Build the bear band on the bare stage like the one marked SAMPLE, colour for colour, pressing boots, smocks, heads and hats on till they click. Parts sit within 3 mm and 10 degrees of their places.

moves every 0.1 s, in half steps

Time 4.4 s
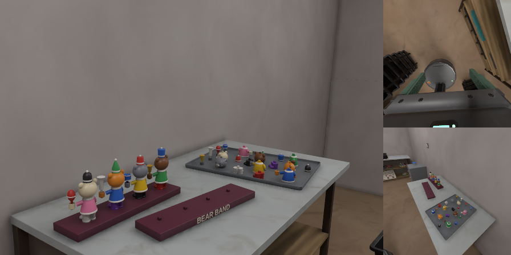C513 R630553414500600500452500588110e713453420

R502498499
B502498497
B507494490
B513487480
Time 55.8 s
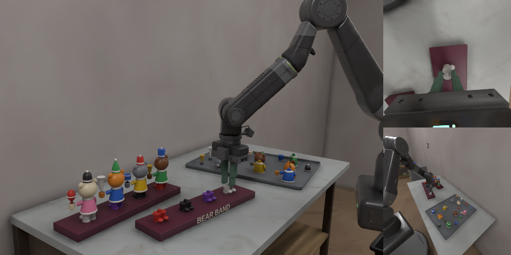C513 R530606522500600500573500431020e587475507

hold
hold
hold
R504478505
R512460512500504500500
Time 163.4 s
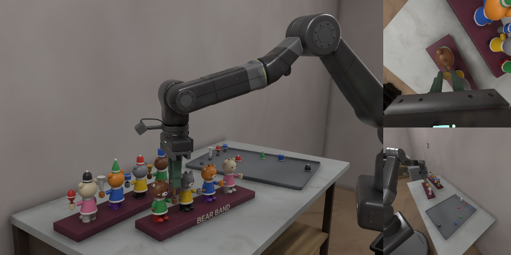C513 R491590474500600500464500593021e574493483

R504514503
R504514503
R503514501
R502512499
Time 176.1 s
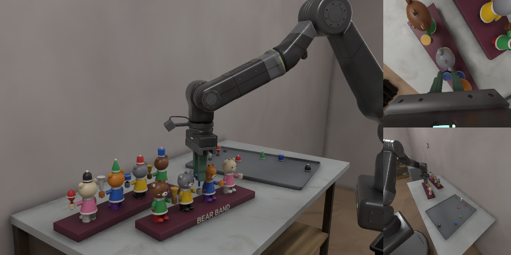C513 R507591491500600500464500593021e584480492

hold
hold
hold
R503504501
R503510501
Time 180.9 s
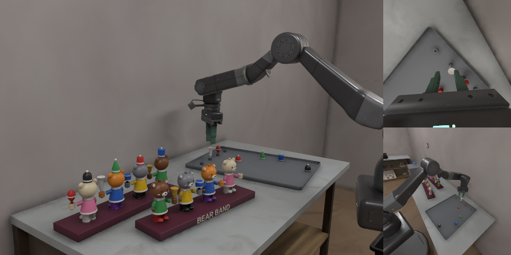C513 R520597620500600499464501593034e581500560

R504524527
R503512510
hold
hold
hold
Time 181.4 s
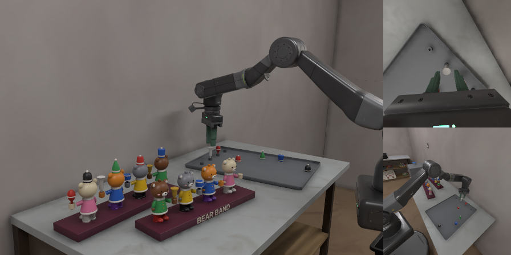C513 R520600622500600500464500593034e580503562

hold
hold
R500498496
hold
R500498496
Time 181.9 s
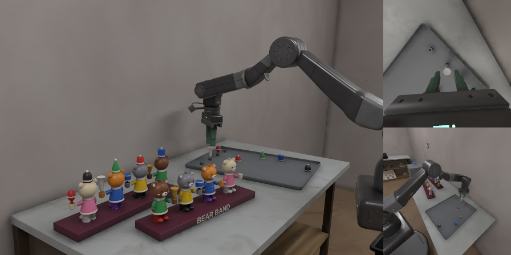C513 R520600622500600500464500593034e580503562

hold
hold
hold
R502508499
R504516498
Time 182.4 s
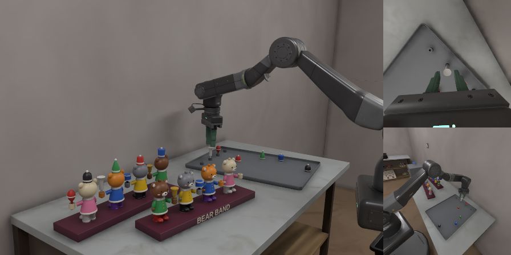C513 R520601622500600500464500593034e580503562

R504522498
R502520499
R502516499
R501510497
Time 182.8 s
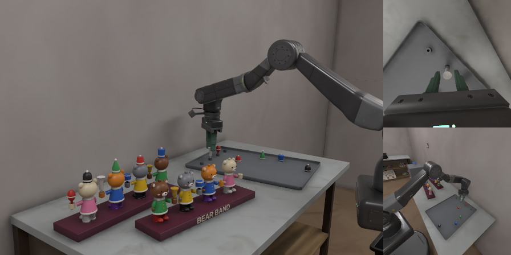C513 R520606622500600500464500593034e579505563

hold
hold
R502498499500500500484
hold
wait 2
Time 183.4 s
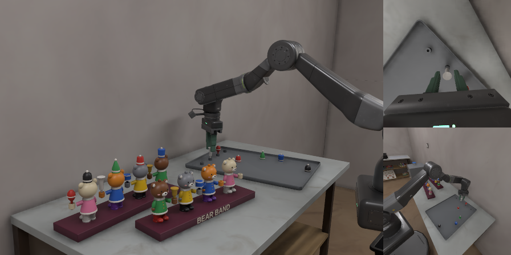C513 R520606622500600499464501593024e579506563

hold
hold
hold
R499498498502500499496
hold
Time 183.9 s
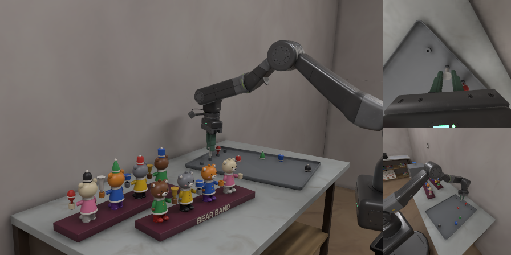C513 R520606622501600500464500593021e578506563

hold
R502498499
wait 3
R502498499
hold
R502498499
hold
hold
R502478499
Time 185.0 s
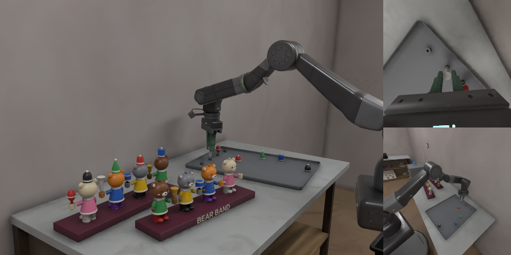C513 R520606622500600500464500593021e578506563

R503454496
R502428486
R501414471
R504416447
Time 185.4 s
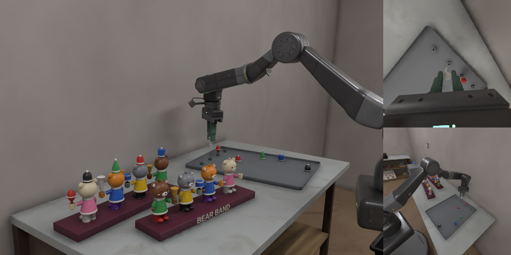C513 R520592619500600500464500593021e582497559

R504428429
R503442414
R504452407
R503460403
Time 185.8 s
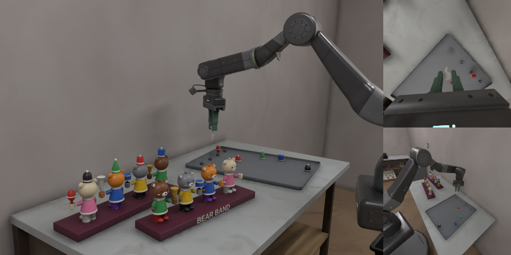C513 R521579601500600501464500593021e587484547

R504466403498500501500
R504472401
R504474401
R503474399
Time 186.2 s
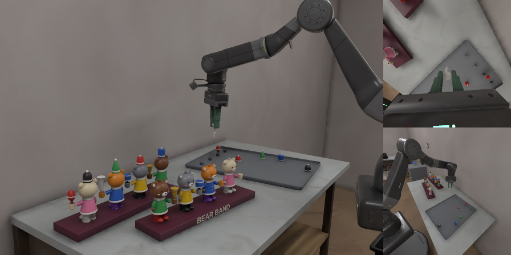C513 R522572580500600500464500593021e593474535

R504474398
R505476400
R505478400
R505482400
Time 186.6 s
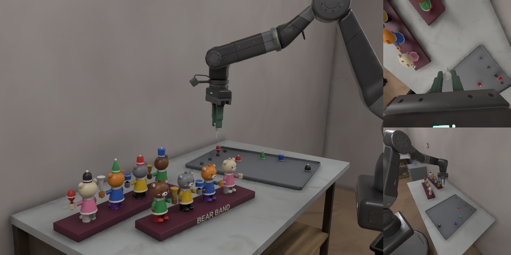C513 R522567557500600500464500593021e598468523

R504484398
R504488398
R504494398
R504504401
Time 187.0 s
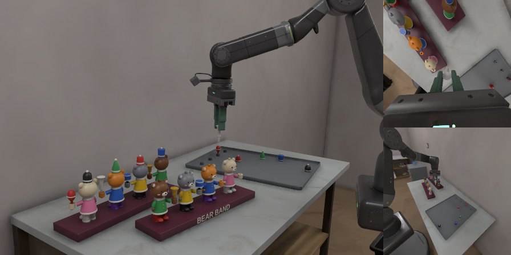C513 R523565534500600500464500593021e603464513

R504516401
R504534407
R505550418
R505562440
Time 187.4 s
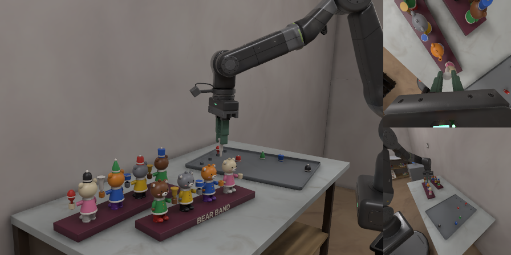C513 R523572514500600500464500593021e601465505

R504568463
R503556483
R502536495
R502518499
